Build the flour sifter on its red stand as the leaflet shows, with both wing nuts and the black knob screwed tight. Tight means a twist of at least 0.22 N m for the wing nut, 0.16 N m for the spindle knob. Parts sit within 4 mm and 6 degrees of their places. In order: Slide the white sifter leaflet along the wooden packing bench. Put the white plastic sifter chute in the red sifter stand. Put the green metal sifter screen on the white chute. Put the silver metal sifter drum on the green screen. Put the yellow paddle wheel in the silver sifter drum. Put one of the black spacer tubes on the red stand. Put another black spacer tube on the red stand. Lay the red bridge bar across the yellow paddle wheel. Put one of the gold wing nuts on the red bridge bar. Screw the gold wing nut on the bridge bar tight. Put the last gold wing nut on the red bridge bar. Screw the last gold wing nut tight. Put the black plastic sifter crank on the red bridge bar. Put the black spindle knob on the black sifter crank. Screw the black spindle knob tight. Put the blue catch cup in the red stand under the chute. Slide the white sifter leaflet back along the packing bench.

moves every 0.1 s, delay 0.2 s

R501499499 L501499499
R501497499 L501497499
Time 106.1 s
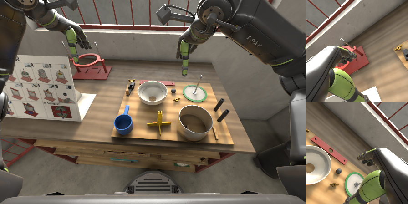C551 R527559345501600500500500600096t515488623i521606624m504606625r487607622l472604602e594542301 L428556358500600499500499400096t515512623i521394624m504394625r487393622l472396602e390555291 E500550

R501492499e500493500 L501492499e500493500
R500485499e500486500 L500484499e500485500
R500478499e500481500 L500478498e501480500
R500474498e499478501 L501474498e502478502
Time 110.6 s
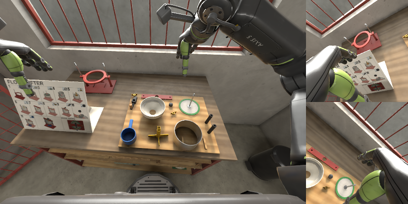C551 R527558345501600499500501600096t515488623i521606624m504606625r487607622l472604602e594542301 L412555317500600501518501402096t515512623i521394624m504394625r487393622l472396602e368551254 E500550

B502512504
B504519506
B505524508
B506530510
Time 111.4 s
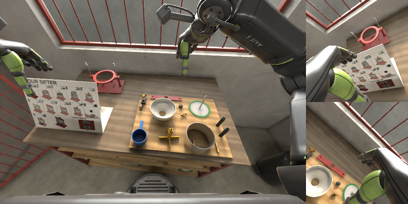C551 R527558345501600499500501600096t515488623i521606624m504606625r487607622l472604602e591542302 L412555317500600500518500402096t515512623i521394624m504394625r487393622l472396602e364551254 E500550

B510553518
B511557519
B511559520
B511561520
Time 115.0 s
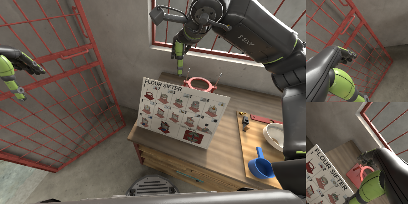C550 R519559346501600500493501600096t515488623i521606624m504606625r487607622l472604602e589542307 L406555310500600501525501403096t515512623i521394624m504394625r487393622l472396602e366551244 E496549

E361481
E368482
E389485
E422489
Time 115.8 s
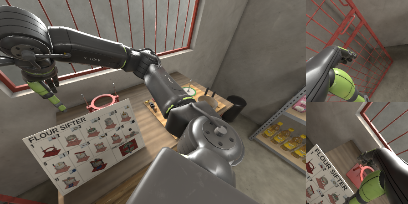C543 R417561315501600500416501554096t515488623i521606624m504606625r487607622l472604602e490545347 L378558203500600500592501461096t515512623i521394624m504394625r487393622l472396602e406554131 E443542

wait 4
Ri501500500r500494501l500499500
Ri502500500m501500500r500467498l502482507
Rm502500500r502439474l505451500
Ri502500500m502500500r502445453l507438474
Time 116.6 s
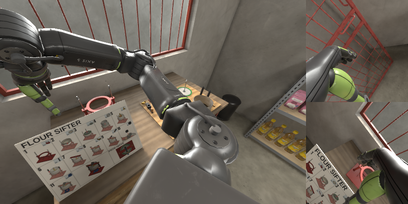C543 R416561314501600500415501553096t515488623i521606624m504606625r487605622l472604602e489545346 L378558201500600500593501462096t515512623i521394624m504394625r487393622l472396602e407554130 E442542

Rr504470452l505457454
Rr502495472l503486462
Rr500500489l501500481
Rr500500495l501501493
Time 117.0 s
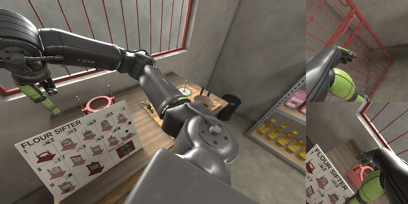C543 R416561314501600500415501553096t515488623i524605624m506606625r490540579l478539580e489545346 L378558201500600500593501462096t515512623i521394624m504394625r487393622l472396602e407554130 E442542

hold
R501500499499500500500
R501502497496501501500
R500504494493501501500
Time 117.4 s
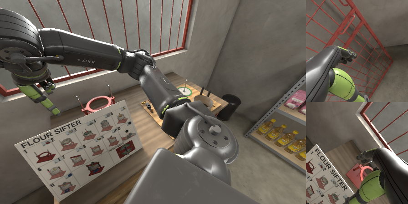C543 R416561314501600500415501553096t515488623i524605624m506606625r490540566l479539560e489545346 L378558201500600500593501462096t515512623i521394624m504394625r487393622l472396602e407554130 E442542

R499506492491501502500
R498507490488502502500e501507501
R497508487485504502500e504507503
R497509485482505502500e504510503
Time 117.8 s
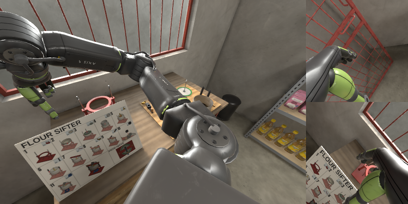C543 R415564310499599489416505555096t515488623i524605624m506606625r490540566l479539560e489548347 L378558201500600500593501462096t515512623i521394624m504394625r487393622l472396602e407554130 E442542

R497510482479505502500e504514503
R497509480476506501500e503516502
R497507478473508500500e505517503
R498505477470510499500e506519503
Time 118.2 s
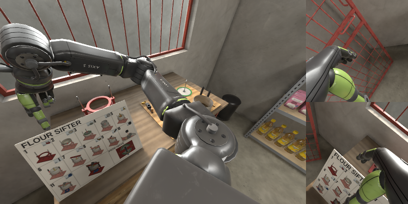C543 R413568302494592462420518557096t515488623i524605624m506606625r490540566l479539560e491553348 L378558201500600500593501462096t515512623i521394624m504394625r487393622l472396602e407554130 E442542

R498503477467511498500e508520503
R498500478464513496500e508522502
R497495480462514494500e509521502
R497494482459515492500e511523502
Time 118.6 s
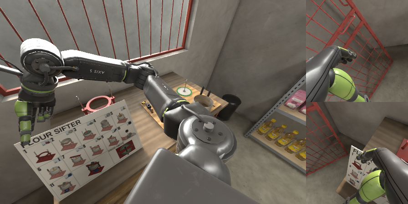C543 R411569292488571431428542555096t515488623i524605624m506606625r490540566l479539560e492559349 L378558201500600500593500462096t515512623i521394624m504394625r487393622l472396602e407554130 E442542

R497489485456517489500e511522501
R497485489454517486500e512520501
R496482494451517483500e512520500
R495481499448517478500e513519500
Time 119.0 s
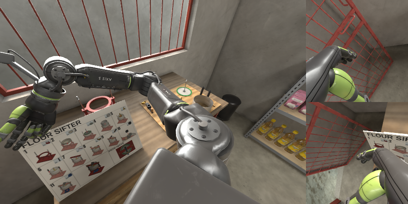C543 R407564282471514405449581528096t515488623i524605624m506606625r490540566l479539560e498570350 L378558201500600500593500462096t515512623i521394624m504394625r487393622l472396602e407554130 E442542

R494478502447514475500e509514499
R493477503448511473500e507509500
R492479503452507472500e502503500
R492480500456504472500e497496500
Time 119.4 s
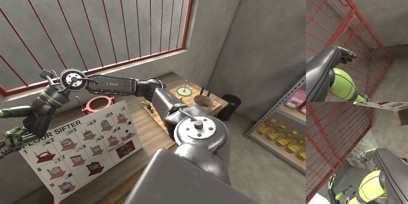C543 R403553282445460427479592466096t515488623i524605624m506606625r490540566l479539560e502576350 L378558201500600500593501462096t515512623i521394624m504394625r487393622l472396602e407554130 E442542

R492481496460501472500e495490501
R492483493464499473500e492485501
R492485491468498473500e491483501
R491487490470497472500e488477500
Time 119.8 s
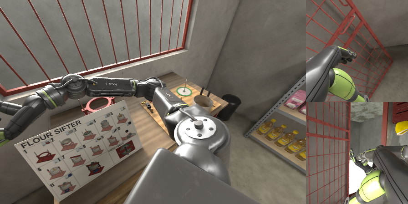C543 R398545283422452461508555417096t515488623i524605624m506606625r490540566l479539560e500572350 L378558201500600500593501462096t515512623i521394624m504394625r487393622l472396602e407554130 E442542

R490490491472498471500e489474500
R489494492474499470500e491474500
R489499494475500469500e490474498
R488502497476502468500e492473498 Le501499500
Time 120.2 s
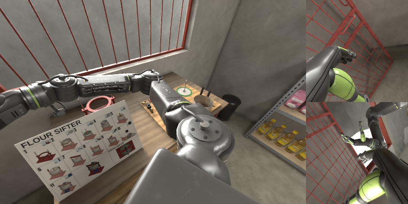C543 R392541280406475476523506403096t515488623i524605624m506606625r490540566l479539560e496561350 L378558201500600500593500462096t515512623i521394624m504394625r487393622l472396602e407554130 E442542

R488505499476505468500e494471497
R490509502477506467500 Le500501501
R491512505478508467500
R493515508479510467500
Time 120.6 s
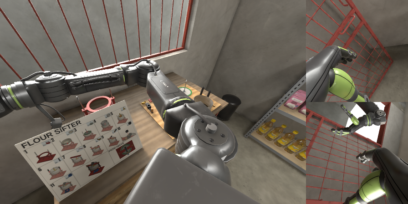C543 R386545279402513483511461409096t515488623i524605624m506606625r490540566l479539560e493549349 L378559201500600500593501462096t515512623i521394624m504394625r487393622l472396602e408554130 E442542

R495515510479512467500
R496517514480514468500
R498519518480517468500e501472493
R500520524481520468500e502475493
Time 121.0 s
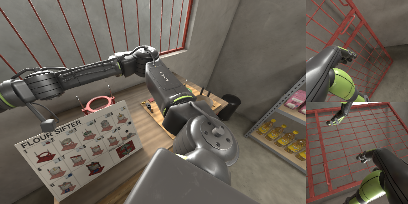C543 R383553283417554486472437428096t515488623i524605624m506606625r490540566l479539560e493536347 L378558201500600500593501462096t515512623i521394624m504394625r487393622l472396602e407554130 E442542

R503521529481524467500e503476493
R507522536482528467500e504476492
R511523540483531467500e504479493
R516521539486531469500e503484494
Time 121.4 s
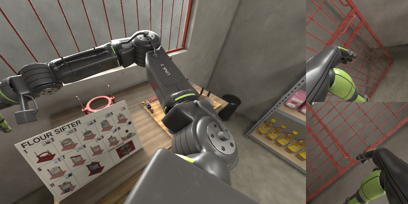C543 R384563294446583487424445464096t515488623i524605624m506606625r490540566l479539560e495526344 L378558202500600500593501462096t515512623i521394624m504394625r487393622l472396602e407554130 E442542

R519518535488530472500e502488495
R521516531491527476500
R523512528493525478500
R524509525494523479500
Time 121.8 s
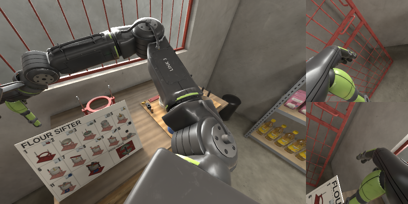C543 R392573309480596483402482512096t515488623i524605624m506606625r490540566l479539560e496521342 L378558201500600500593500462096t515512623i521394624m504394625r487393622l472396602e407554130 E442542

R524507520495521481500
R524505517496519483500
R524503515497518484500
R524502513497517485500e499499499
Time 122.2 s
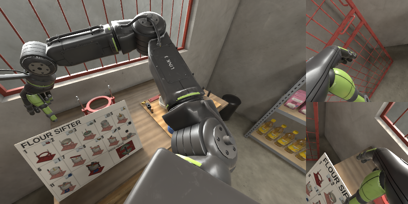C543 R403577319502597476411513544096t515488623i524605624m506606625r490540566l479539560e497518341 L378558201500600500593501462096t515512623i521394624m504394625r487393622l472396602e407554130 E442542

R522501510497515486500e499501500
R521500509497513487500e499500500
R519498507498511489500e499499499
R517497505499510491500
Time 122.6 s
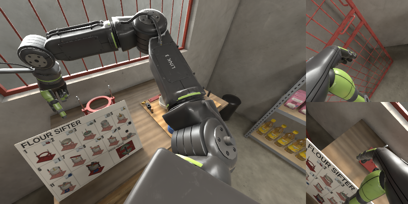C543 R412578324516594469430533563096t515488623i524605624m506606625r490540566l479539560e497518341 L378558201500600500593501462096t515512623i521394624m504394625r487393622l472396602e407554130 E442542

R515497504499508492500
R513497503499506493500
R510498503499505494500
R507499502499504496500
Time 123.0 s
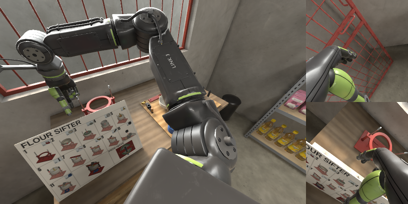C543 R419577325524590463444543571096t515488623i524605624m506606625r490540566l479539560e498517340 L378558201500600500593501462096t515512623i521394624m504394625r487393622l472396602e407554130 E442542

R505499501500502498500
R504499500500501499500
hold
hold
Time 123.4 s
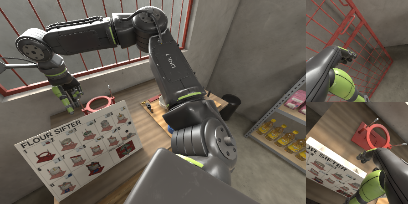C543 R422577326527588462450547573096t515488623i524605624m506606625r490540566l479539560e498516340 L378558201500600500593501462096t515512623i521394624m504394625r487393622l472396602e407554130 E442542

hold
hold
hold
R502498501
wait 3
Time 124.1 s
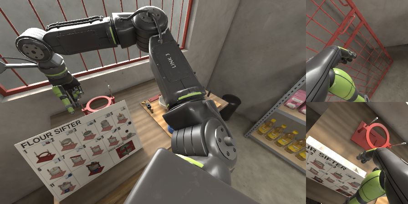C543 R422577326527588461450547573096t515488623i524605624m506606625r490540566l479539560e498516340 L378558201500600500593501462096t515512623i521394624m504394625r487393622l472396602e407554130 E442542

R502501500t500506501i500491501m500493500
R502504500t500512501i500485501m500488500
R502507500t500512501i500486500m500488500
R502509500t500513500i500489500m500488500
R502510500t500512500i500488500m500488500
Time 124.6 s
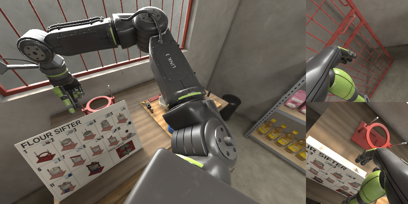C543 R422579326527588461450547573080t515499624i524591625m506595625r490540566l479539560e498517341 L378558201500600500593501462096t515512623i521394624m504394625r487393622l472396602e407554130 E442542

R501509500t500513500i500487500m500488500
R501509500t500512500i500488500m500488500
R502509500t500511500i500489500m500488500
R502510500t500510500i500495500m500489500
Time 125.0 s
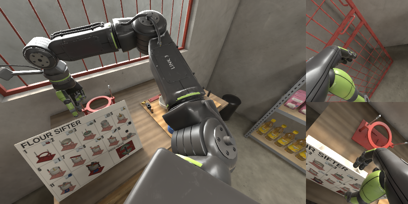C543 R422583326527588461450547573054t515512624i524578625m506582625r490540566l479539560e497518341 L378558201500600500593501462096t515512623i521394624m504394625r487393622l472396602e407554130 E442542

R502509500t500507500i500496500m500495500
R502507500t500503500m500496500
R502505500t500499500m500499500
Rt501507498i499495499m500495498r500500499l500500499
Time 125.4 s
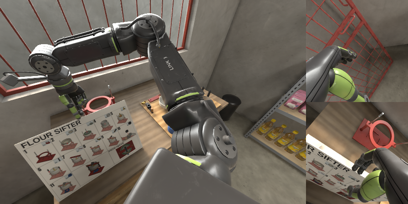C543 R422587326527588461450547573033t515523624i524570625m506571625r490540566l479539560e497520342 L378558201500600500593501462096t515512623i521394624m504394625r487393622l472396602e407554130 E442542

R501500500t500502500i499500500m500499500r500501500l500499500
Ri500501500
Rm500502501
R501500501
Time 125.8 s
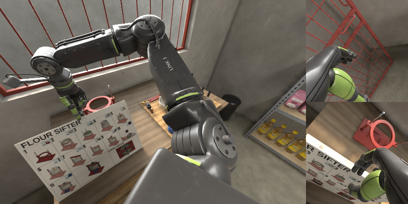C543 R422588326527588461450547573029t515525624i523569625m506569625r490541566l479539560e497521342 L378558201500600500593501462096t515512623i521394624m504394625r487393622l472396602e407554130 E442542

R498501503l500501500
R495503505500499501500
R492505507
R491506507500499500500r500499500
R496509503
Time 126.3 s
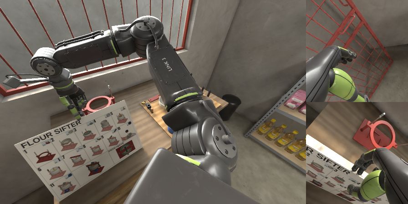C543 R420589327526588461449547573030t515525624i524569625m506569625r490541566l478539560e495522342 L378558201500600500593501462096t515512623i521394624m504394625r487393622l472396602e407554130 E442542

R501510499
R504511496
R505510495
R505508497
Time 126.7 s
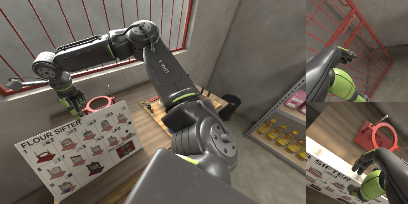C543 R419593328527588462449547572030t515525624i524569625m506569625r490540566l478539560e493524342 L378558201500600500593500462096t515512623i521394624m504394625r487393622l472396602e407554130 E442542

R504506498
Re499498499
hold
hold
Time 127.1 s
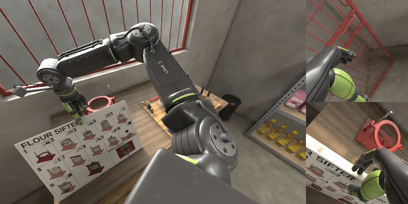C543 R420597327527588462449547572030t515525624i524569625m506569625r490540566l478539560e493525343 L378558201500600500593501462096t515512623i521394624m504394625r487393622l472396602e407554130 E442542

Rt500505500i500495500m500495500
hold
Rt500505500i500495500m500495500
Rt500505500i500495500m500495500
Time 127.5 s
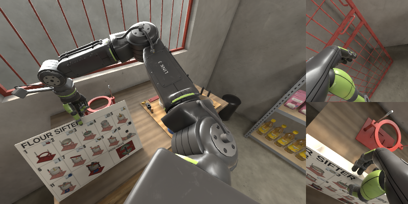C543 R420597327527588462449547572025t515527624i524567625m506567625r490540566l478539560e493525343 L378558201500600500593501462096t515512623i521394624m504394625r487393622l472396602e407554130 E442542

Ri500495500m500495500
Rt500504500i500495500m500495500
Rt500505500i500495500m500495500
Ri500495500m500495500
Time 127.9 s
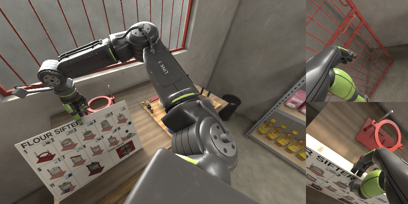C543 R420597327527588462449547572014t515532625i524561625m506561626r490540566l478539560e493525343 L378558201500600500593501462096t515512623i521394624m504394625r487393622l472396602e407554130 E442542

Rt500505500i500495500m500495500
Rt500505500i500494500m500494500
Rt500505500
Rt500509497i499496498m500496498r500500499l500500499
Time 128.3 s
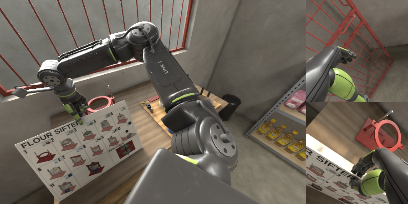C543 R420597327527588462449547572003t515537625i524555626m506555626r490540566l478539560e493525343 L378558201500600500593501462096t515512623i521394624m504394625r487393622l472396602e407554130 E442542

Rt502523490i497490495m499491494r500500497l500500497
Rt504534481i496485491m499485489l501500497
Ri496484492r500500497
R501499500t505534482i494483492m499483490r500500497l501501498
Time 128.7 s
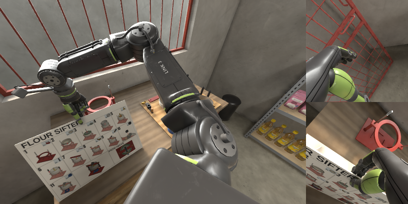C543 R420597327527588462449547572000t515540624i524552625m506553625r490540564l478539558e493525343 L378558201500600500593501462096t515512623i521394624m504394625r487393622l472396602e407554130 E442542

R500498497500497501500t504534482m500484491r500500497l501501498
R499498493500494501500r500500497l500500498
R498499489500490500500i493482492r500500497l500500498
R497499486500487500500
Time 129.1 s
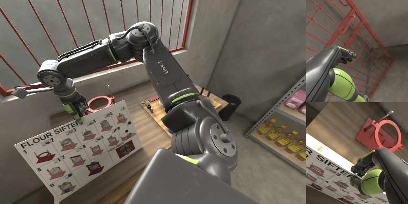C543 R419597326528589463447546571000t516540624i526552625m507552625r490540561l479540555e493525342 L378558201500600500593500462096t515512623i521394624m504394625r487393622l472396602e407554130 E442542

R497499485499487500500i494482491r500501498l500501498
R497499486499487500500
R497499486500486500500
R497499486500486500500i496481491r500501499l500501498
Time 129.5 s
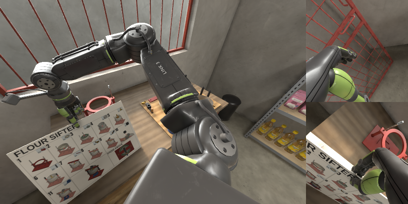C543 R418597320534588468435547560000t516540624i523553626m506552625r490540558l479541553e490526341 L378558201500600500593501462096t515512623i521394624m504394625r487393622l472396602e407554130 E442542

R496499486500487500500
R495499486500487500500e489500493
R495499485500486500500i494481490m498486492r499501499
R494499485500486500500
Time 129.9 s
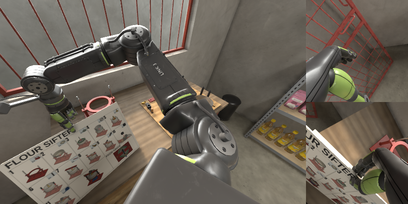C543 R416597314540588475425547546000t517540624i525553626m506551624r490541557l478542551e486526339 L378558201500600500593501462096t515512623i521394624m504394625r487393622l472396602e407554130 E442542

R493499486500487500500
R493499486500487500500
R493499487500486500500
R492499488499486500500
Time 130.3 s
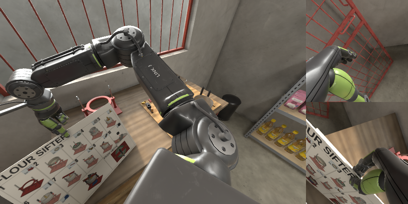C543 R413597309544588483418547532000t518540624i523553625m508550625r490542556l478542551e482527337 L378558201500600500593501462096t515512623i521394624m504394625r487393622l472396602e407554130 E442542

R491498489499486500500
R490498490500487501500t501534482m497488493r500501499
R489499490500487501500e487502490
R489499491500487500500
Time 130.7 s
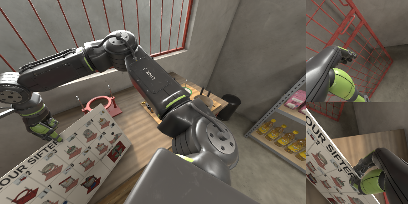C543 R408597304546588493413547512000t518540624i523554626m508550625r490542556l478542551e476529334 L378558201500600500593501462096t515512623i521394624m504394625r487393622l472396602e407554130 E442542

R489499493500486500500
R488499493500486500500
R488498494500486500500t500533482m497488492
R488498495500486500500
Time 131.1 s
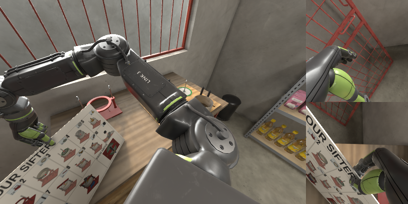C543 R403597301547588502412547495000t518541624i523554626m508550625r490543556l478542550e470532330 L378558202500600500593501462096t515512623i521394624m504394625r487393622l472396602e407554130 E442542

R487499495500487501500
R487499496500487501500
R486498496500486500500
R486498496500487500500
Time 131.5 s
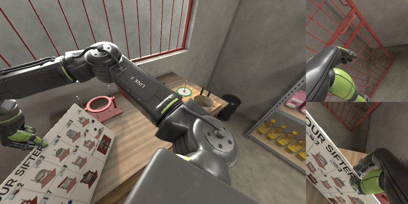C543 R396597299545589511414546478000t518541624i523554626m507550624r490543556l478542550e465535325 L379558202500600500593500462096t515512623i521394624m504394625r487393622l472396602e408554130 E442542

R489498497500489500500
R493498499500492501500t499533482
R498498500
hold
